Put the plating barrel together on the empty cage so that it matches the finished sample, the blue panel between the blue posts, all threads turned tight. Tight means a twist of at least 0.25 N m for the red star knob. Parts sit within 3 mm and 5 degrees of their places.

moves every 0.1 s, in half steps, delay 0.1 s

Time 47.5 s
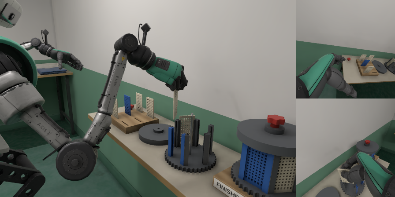C516 R522539425531574559589500454000t515538625i525552626m506554626r490543556l478542551e453575372 L396536538554564446429500430096t515512623i521394624m504394625r487393622l472396602e277530516

R496512499499520502500
R496516499499518502500
R498520499499512502500
R498522499
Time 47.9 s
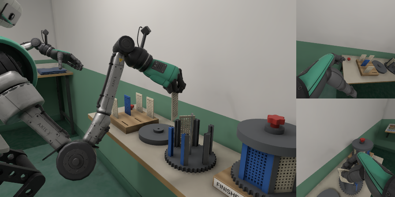C516 R521542424536575556584501445000t515538625i523552626m506554625r490543556l478542551e452576373 L396536538554564446429500430096t515512623i521394624m504394625r487393622l472396602e277530516

R500516500
hold
hold
hold
R500498500496496501500
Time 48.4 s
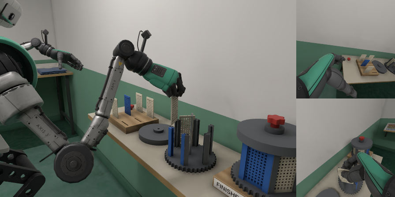C516 R521544424536575555583501445000t515538625i523552626m506554625r490543556l478542551e451577372 L396536538554564446429500430096t515512623i521394624m504394625r487393622l472396602e277530516

R500496500493492502500
hold
hold
hold
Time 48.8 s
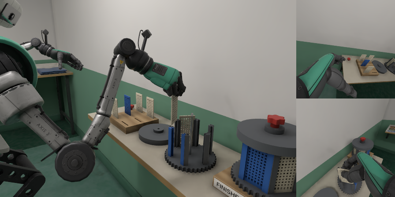C516 R521544424533577554585500448000t515538625i523552626m506554625r490543556l478542551e452576372 L396536538554564446429500430096t515512623i521394624m504394625r487393622l472396602e277530516

hold
R500500500
hold
R500502500
R500506500
R500508500
R500510500
R500510500
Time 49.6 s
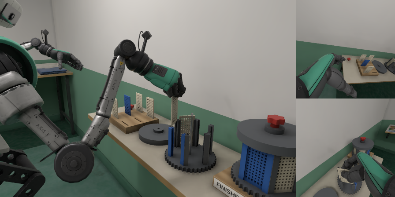C516 R521546424533577554585500448000t515538625i523552626m506554625r490543556l478542551e451577371 L396536538554564446429500430096t515512623i521394624m504394625r487393622l472396602e277530516

R500508500
hold
hold
hold
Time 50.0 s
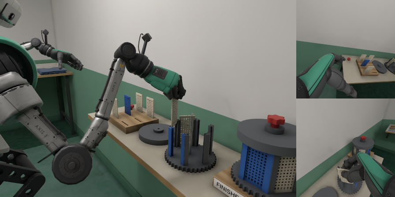C516 R521547424533577554585500448000t515538625i523552626m506554625r490543556l478542551e450577371 L396536538554564446429500430096t515512623i521394624m504394625r487393622l472396602e277530516

R498516499e489506488
R498536499500498500500
R501554498t502510497i499494498
R500562500
R500568500
